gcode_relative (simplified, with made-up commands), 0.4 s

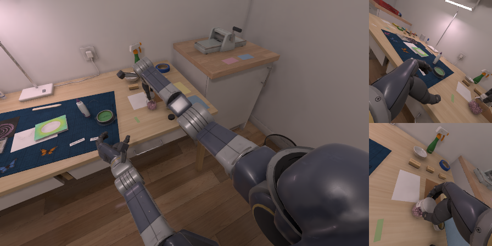R 777 -175 93, 4 1 -100, 93 -36 3, 39, tips 15 19 124, 24 73 125, 5 73 125, -10 41 57, -21 41 52. L 575 35 80, 86 -41 -31, -47 -87 -14, 72, tips 15 -3 124, 24 -91 125, 6 -91 125, -10 -40 66, -22 -40 59. Camera 105 -38 566, 61 -32 -72, -46 -89 0

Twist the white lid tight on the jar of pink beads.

T1 G91 G1 X-0.3 Y0.4 Z3.9 A0.0 B0.0 C0.0 S24.3
T1 M100 (ring) -0.9 0.7 -1.6
T2 G91 G1 X0.0 Y0.0 Z0.0 A0.0 B0.0 C0.0 S72.6
